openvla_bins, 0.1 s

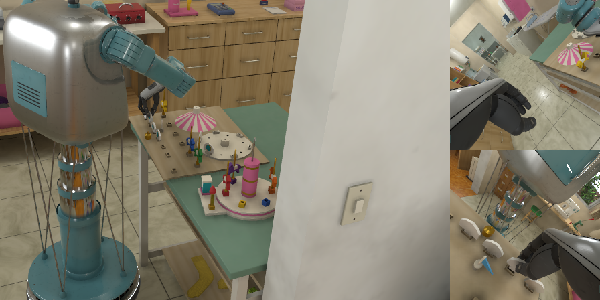R -316 -153 2270, -7 86 50, -92 14 -36, 1, tips 15 38 124, 22 53 126, 4 55 125. L -444 -437 2439, -4 85 52, -96 12 -27, 18, tips 15 -30 124, 21 -63 125, 4 -63 125. Base. Camera 1084, 7 -87 -50

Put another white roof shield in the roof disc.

137 117 120 127 141 135 0 128 128 128 128 128 128 128 128 128 128 128 128 128 128 128 49 128 128 128 128 128 128 128 128 128 128 128 128
